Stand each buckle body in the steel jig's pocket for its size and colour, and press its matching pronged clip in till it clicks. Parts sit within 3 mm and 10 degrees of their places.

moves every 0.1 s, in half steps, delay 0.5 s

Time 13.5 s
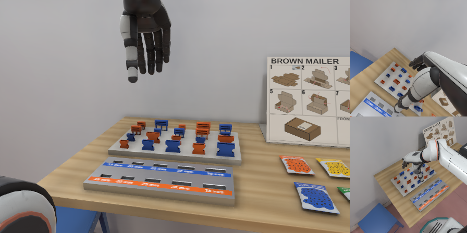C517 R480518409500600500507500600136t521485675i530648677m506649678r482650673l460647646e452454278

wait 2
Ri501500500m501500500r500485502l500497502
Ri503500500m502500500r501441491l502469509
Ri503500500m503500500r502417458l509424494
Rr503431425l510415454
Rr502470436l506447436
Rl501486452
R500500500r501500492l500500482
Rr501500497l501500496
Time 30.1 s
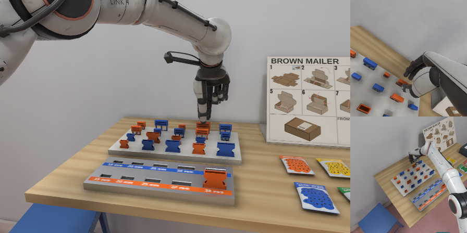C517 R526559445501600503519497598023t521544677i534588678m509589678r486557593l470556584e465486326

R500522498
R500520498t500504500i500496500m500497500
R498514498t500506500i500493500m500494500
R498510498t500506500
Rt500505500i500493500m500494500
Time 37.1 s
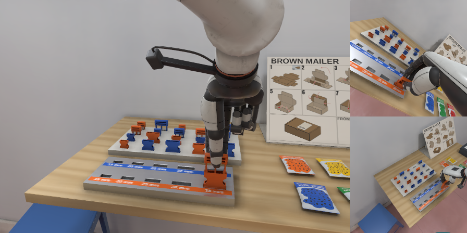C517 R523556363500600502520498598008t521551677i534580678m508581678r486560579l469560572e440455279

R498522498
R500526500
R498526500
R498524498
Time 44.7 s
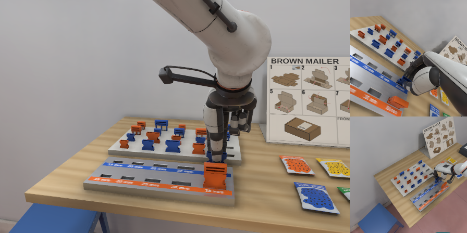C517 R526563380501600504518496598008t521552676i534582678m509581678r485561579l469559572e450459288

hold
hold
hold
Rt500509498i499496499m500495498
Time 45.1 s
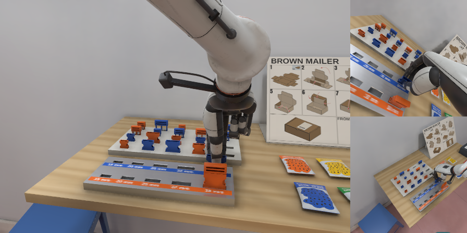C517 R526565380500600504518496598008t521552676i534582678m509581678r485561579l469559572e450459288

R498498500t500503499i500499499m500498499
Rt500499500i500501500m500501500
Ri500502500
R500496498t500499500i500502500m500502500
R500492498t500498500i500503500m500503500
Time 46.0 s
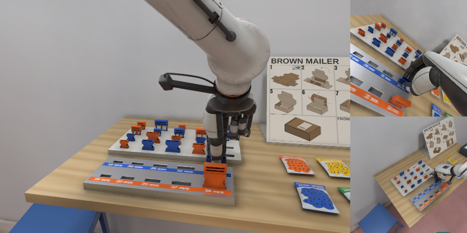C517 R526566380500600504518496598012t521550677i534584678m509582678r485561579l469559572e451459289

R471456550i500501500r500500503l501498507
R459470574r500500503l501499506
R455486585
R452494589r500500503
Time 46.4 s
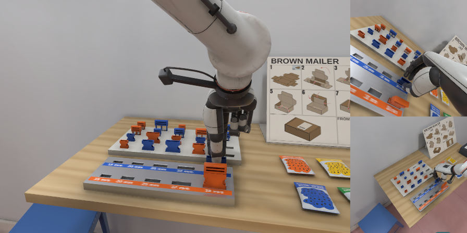C517 R526561380501600504518496598022t521545677i534588678m509589678r486558583l468558574e449458287

R452498589r500500503l501500501
R450500589r500500503
R450500589
R450500589r500499502
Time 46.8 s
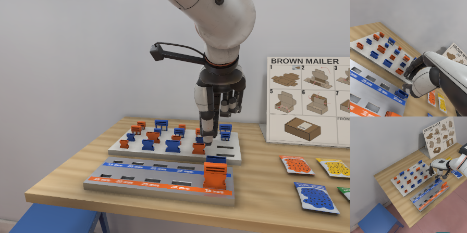C517 R520553393500600504518496598023t521544677i534589678m509589678r486558589l469556583e447459291

R452500589
R452500589502502500500r500500501
R450500589
R453502587
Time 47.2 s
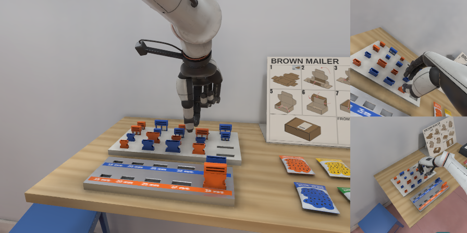C517 R510553413500600503518497598023t521544677i534589678m509589678r486558593l470556584e448462301

R455508581
R462514572
R473522550
R484524527
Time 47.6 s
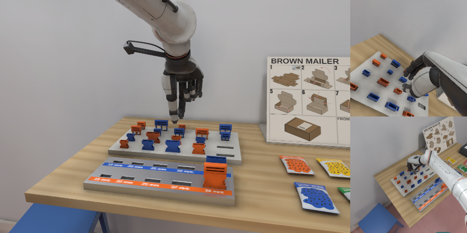C517 R500553432500600502519498598023t521544677i534589678m509589678r486557594l470556584e448468312

R493518510
R498508500
hold
hold
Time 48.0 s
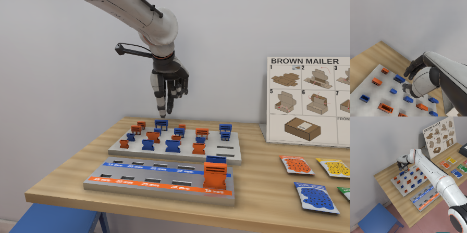C517 R491556450500600502519498598023t521544677i534589678m509589678r486557594l470556584e448475323

hold
hold
hold
R500498498
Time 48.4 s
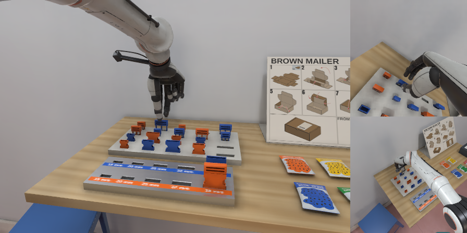C517 R490559452500600503519497598023t521544677i534589678m509589678r486557594l470556584e448476324

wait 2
R502508498
R502516496
R502522496
R500520498t500503500i500496500m500497500
R498516498t500505500i500494500m500495500
R498510498t500505500i500494500m500495500
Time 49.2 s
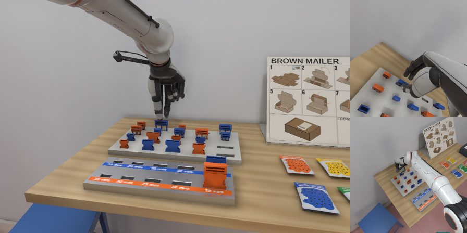C517 R490559452500600503519497598023t521544677i534589678m509589678r486557594l470556584e448476324

Rt500505500i500493500m500494500
Rt500505500i500494500m500494500
Rt501500500i500493500m500494500
Rt501504499i499497499m500499499
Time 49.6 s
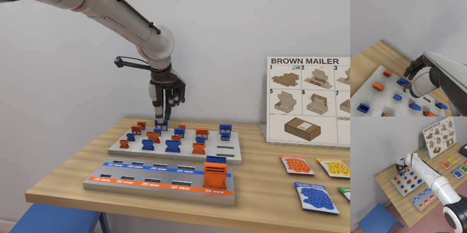C517 R491564452500600503519497598020t521546677i534587679m509587678r486557594l470556584e449477325

Rt501510497i499496498m500498498r500500497l500500498
Rt501516495i499496497m500497497r500500496l501500496
Ri499494497m500495497r500500496
Ri498492497m500494497r500500496l501501496
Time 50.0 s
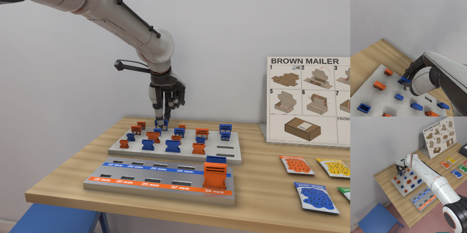C517 R491565452500600503519497598010t521549677i534580679m509581679r486557594l470556584e449477325

Rr500500496l501501496
R500484500r500501496
R500470496r500501496l500501497
R507454484r500501496l500501497
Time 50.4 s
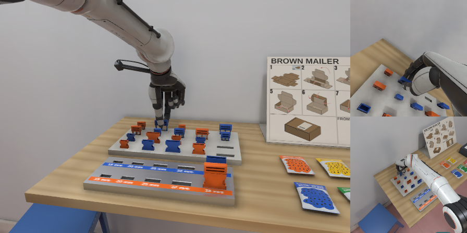C517 R491565452500600503519497598008t521551676i534580678m509581678r486557591l470556581e449477325

R518448467
R531450444r499501497l500501497
R543462422
R548474411r499502498l500501498
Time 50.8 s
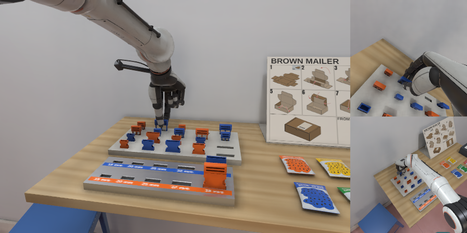C517 R491563452500600503519497598008t521551676i534580678m509581678r486557586l470557577e449476324

R550482409
R550486409
R550486407r500502499
R550486407496500500500
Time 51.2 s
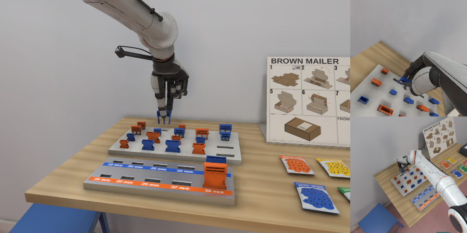C517 R495554443501600504519496598008t521551676i534580678m509581678r486558582l470558573e448469315

R552488407
R550488407
R552488405
R550490407
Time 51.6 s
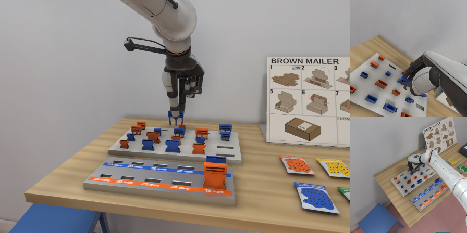C517 R506550423501600505519495598008t521551676i534580678m509581678r486560580l469559572e448463303

R548498411496502502500
R541508424
R529516444
R516520467
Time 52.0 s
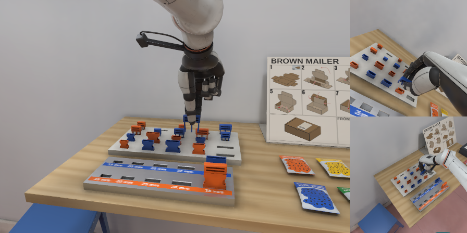C517 R516547403501600504519496598008t521551676i534580678m509581678r486561580l469559572e447459293

R507520486
R502514496
R500508498
R498502498
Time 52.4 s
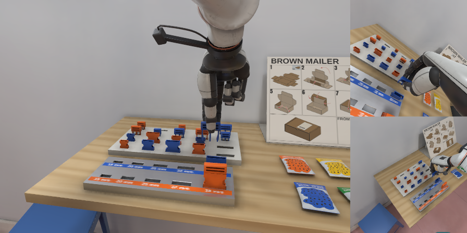C517 R526548386500600504520496598008t521551676i534580678m509581678r486561580l469559572e447458287

R498502498
hold
hold
Rt503513496i499493498
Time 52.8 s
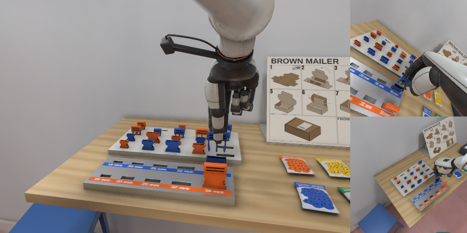C517 R527551383500600503520497598008t521551676i534580678m509581678r486561580l469559572e448458288

hold
hold
R498498498
R496498494
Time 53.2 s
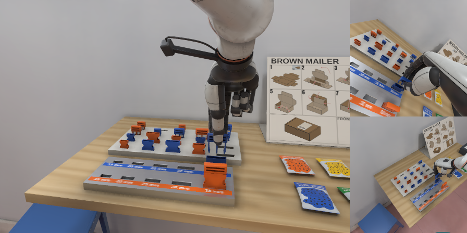C517 R527552383500600502520498598008t521551676i534580678m509581678r486561580l469559572e448458288

R497500490
R497500488
R497500490
R498502492
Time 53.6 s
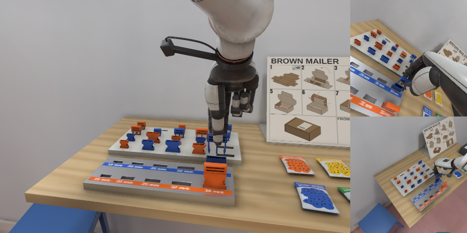C517 R527552383500600502520498598008t522551676i534580679m510581678r486561580l469559572e448458288

R498504496
R498506498
R498508500
R498508500
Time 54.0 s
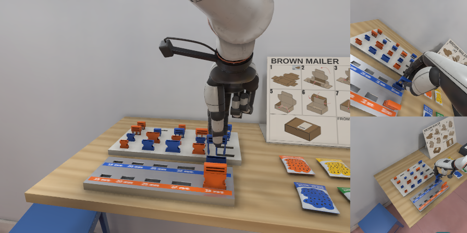C517 R527552381500600502520498598008t522551676i534580679m510581678r486561580l469559572e447457287

R498506498
hold
hold
R500498500
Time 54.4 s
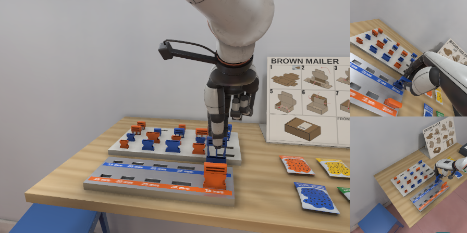C517 R527554380500600502520498598008t522551676i534580679m510581678r486561580l469559572e447458287

hold
R498504500t503521493i497489496m499490496l500500501
R498516498t504530489i496484494m498485494
R500524498t504531488m498485493
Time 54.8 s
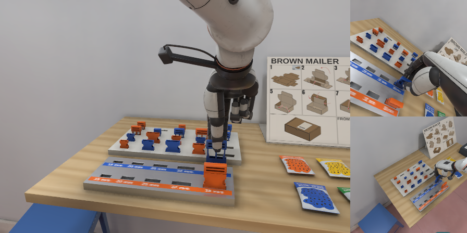C517 R527555380500600502520498598008t522551676i534580679m510581678r486561580l469559572e448458287

R500524498i497484494
R498520498l501500500
R498518500
R498516500
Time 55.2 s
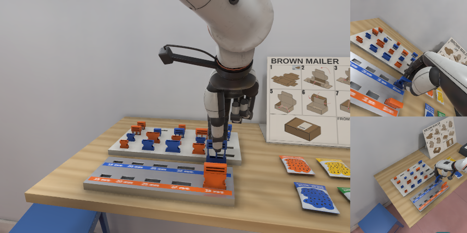C517 R527556380500600502520498598007t522551676i534580679m509580678r486561580l469559572e448458287

R498520498
R498524498
hold
hold
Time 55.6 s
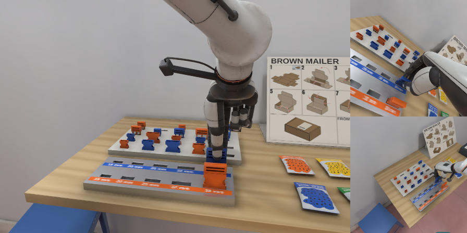C517 R527561380500600503520498598006t521552676i534579678m508580678r486561580l469559573e449458288

R498512498t502523492i497488495m500489495
R498504498t501508498i499496499m500496499
R498502498t500499500i500501500m500501500
R498500498t500499500i500501500
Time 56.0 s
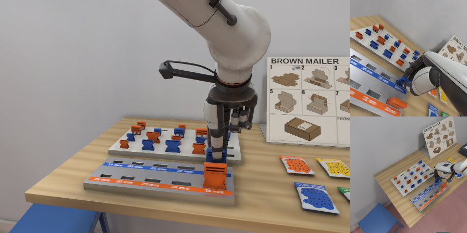C517 R527561380500600503520497598006t521552676i534579678m508580677r486561580l469559573e450458288

R498498498t500499500i500502500m500502500
R498494500t500499500i500502500m500502500
R498482500t500495500i500507500m500506500r500499502l500499502
R498464502t500494500i500508500m500506500r500500505l501498505
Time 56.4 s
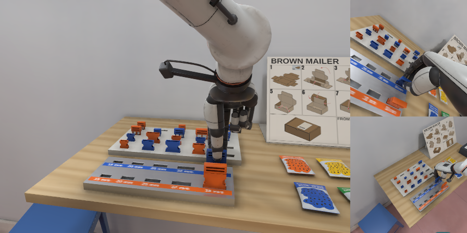C517 R527561380500600503520497598009t521550677i534580679m509580678r486561580l469559573e449458288

R491448509t500496500i500505500r500497508l500498504
R477444521t500499500r500499504l501498508
R457458543r500496506
R440476562r500498505l501499506
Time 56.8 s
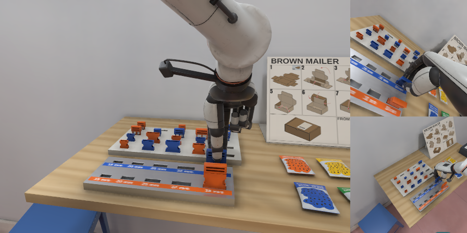C517 R527560380500600502520498598015t521548677i534584679m509584678r486561580l469559573e449458288

R429498574500498500500
R427506576r500500503
R425514576
R425514576504500500500
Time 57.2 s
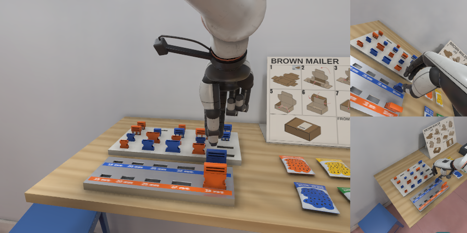C517 R522549385500600503520497598023t521544677i534589679m509588678r486558588l469556581e445457287

R425516576r500501501
R427518574
R430522570
R438524564
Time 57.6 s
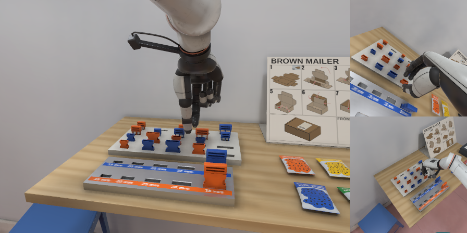C517 R507550402500600502519498598023t521544677i534589679m509588678r486556593l470555584e443458291

R455528543
R475526522
R490518507
R498508502
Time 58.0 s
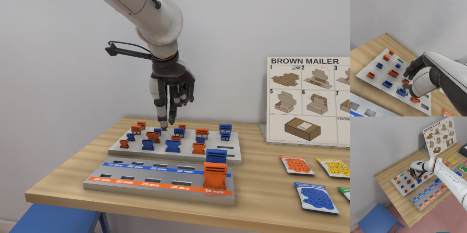C517 R492555419500600502520498598023t521544677i534589679m509588678r486557594l470555584e441460299

R500502498
R500500498
hold
hold
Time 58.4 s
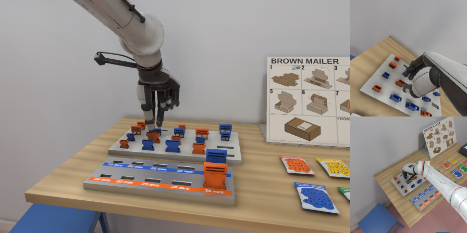C517 R485560425500600503520497598023t521544677i534589679m509588678r486557594l470555584e441461303

hold
R500508498
R500518496
R500522496
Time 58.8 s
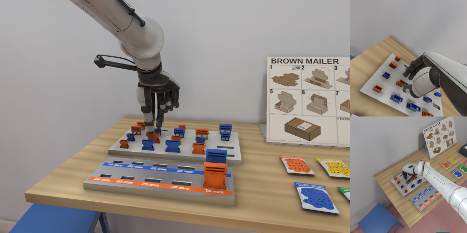C517 R485561426500600503519497598023t521544677i534589679m509588678r486557594l470555584e441461304

R500520498t500504500i500496500m500497500
R500516498t500506500i500493500m500495500
R500510498m500495500
Rt500505500i500493500m500495500
Rt500505500i500493500m500495500
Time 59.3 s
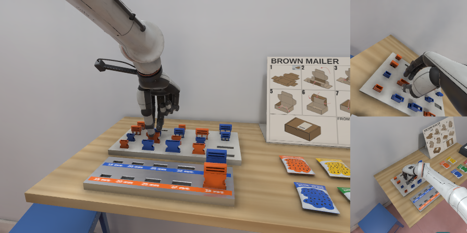C517 R485564425500600503519497598023t521544677i534589679m509588678r486557594l470555584e442462305

Rt500500499i500498499m500495500
Rt500503499i499496499m500499500
Rt501509497i499495498m500498498r500500498l500500499
Rt501514496i499493498m500497497r500500496l501500496
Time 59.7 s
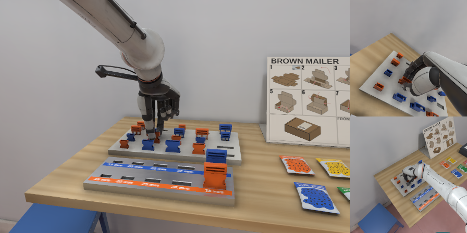C517 R485567425500600503519497598011t521550677i534582679m509583678r486557594l470555584e442462305

Rt502516495i498493497m500495497r500500496l501501496
Rt502515496r500500496l501501496
R500496498i498492497r500500496l501501496
R500486498t501513496r500500496
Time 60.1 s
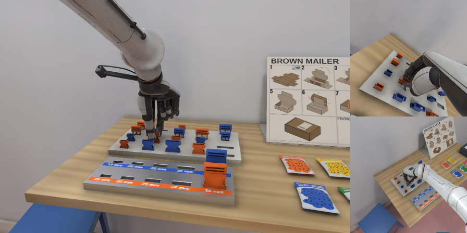C517 R485567425500600503519497598009t521549677i534579679m509580678r486557594l470555584e442462305

R500470498r500501496l500501497
R503454488r500501496l500501497
R510446475
R519452449r499501496l500501497
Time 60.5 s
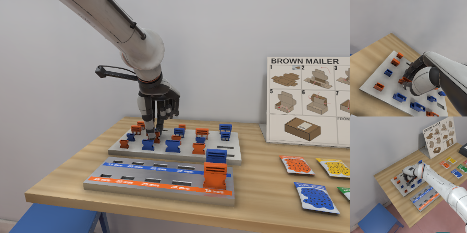C517 R485567425500600503520497598007t521551677i534579678m509580677r486557588l470556579e442462305

R527462425
R532478410500500500500
R534492404500500500500t502514496r500502499l500501499
R534500402500500500500
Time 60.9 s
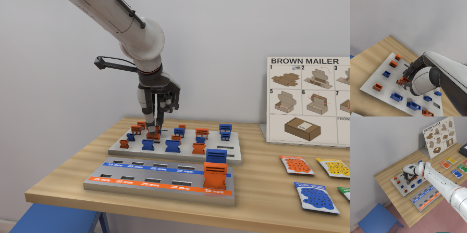C517 R486558423500600504520496598007t521551676i534579678m509580678r486558583l470558575e441460301

R534500402
R536502400r499502499
R536504402498500500500
R534510404
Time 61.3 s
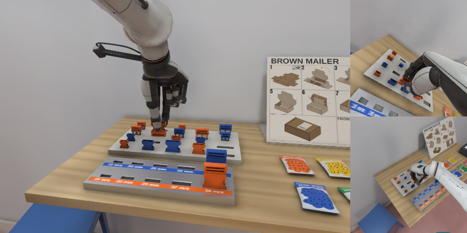C517 R492553405501600505520495598007t521551676i534579678m509580678r486559580l469559573e437456288

R532516408
R526526427
R519532447
R510530471
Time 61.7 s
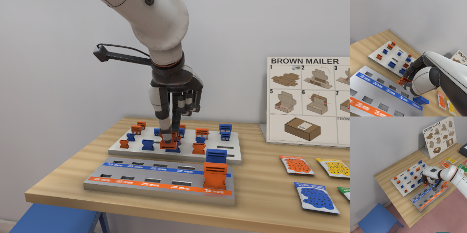C517 R500554384501600506520493598007t521551676i534579678m509581678r485561580l469560572e432453277

R503524488498500500500
R500516496
R500508498
hold
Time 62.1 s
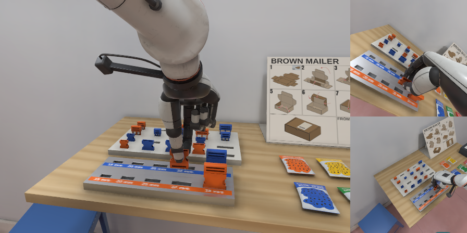C517 R505558368501600506520493598007t521551676i534579678m509581678r485561579l469560572e430453273

R500502500
hold
hold
hold
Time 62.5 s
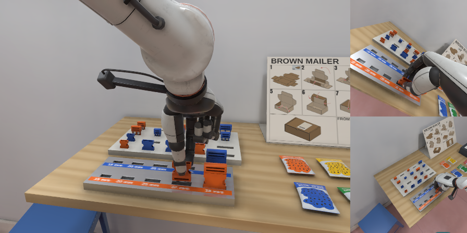C517 R506562366501600506520494598007t521551676i534579678m509581678r485561579l469560572e431453274

hold
hold
R498500500
hold
Rt503514496i498493498m499494498
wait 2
R498500500
R498504498500504500500
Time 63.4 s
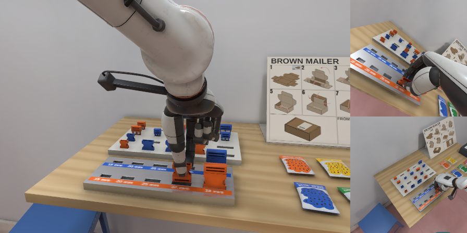C517 R506563367501600506520494598007t521551676i534579678m509581678r485561579l469560572e431453274

R498506498
R498506500
R498508500
R500510498
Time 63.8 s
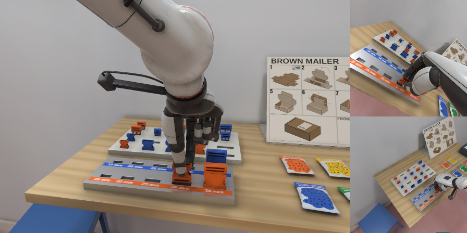C517 R506563367501600506520494598007t521551677i534579679m508580678r485561579l469560572e431453274

R500508498
R500508498
R498506498
R498504498
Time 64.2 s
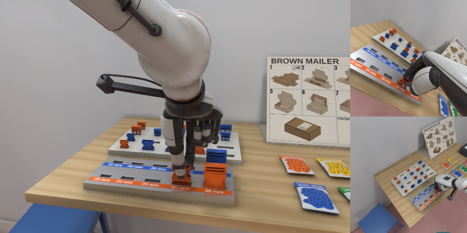C517 R505564367501600505521494598007t521551677i534579679m508580678r485561579l469560572e431453275

R500502500
hold
hold
hold
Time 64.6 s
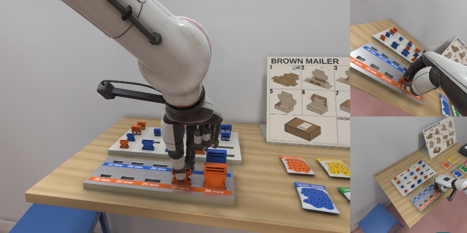C517 R505567366501600505521494598007t521551677i534579679m508580678r485561579l469560572e432453275

R498500498t501507499i499496499m500497499
R498498498t501500500i500499500m500499500
Rt500499500i500501500m500501500
Rt500499500i500502500m500502500
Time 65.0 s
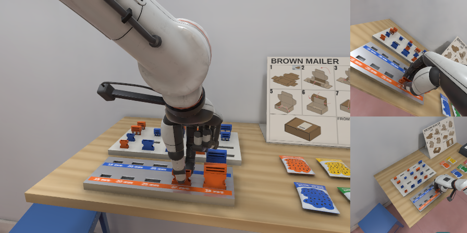C517 R505567366501600506521494598007t521551677i534579679m508580678r485561579l469560572e432453275

R500498500t500499500i500503500m500503500
R500494500t500498500i500503500m500503500
R500482500t500494499i500508499m500506499r500497504l501498504
R500468502t500496499r501496505l500498504
R503454512i500505499m500504500r500497509l501497508
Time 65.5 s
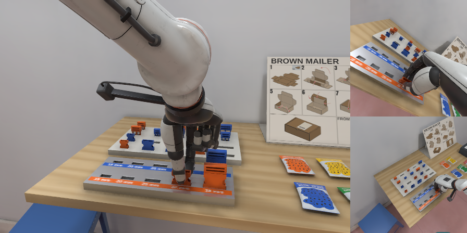C517 R505566366501600506521494598010t521549677i534580679m508581678r485561579l469560572e432453275

R506448526i500501500r500499507l500499505
R513454553r500499505l501500504
R519468575r500500503l501500502
R523486590r500500503l501500502
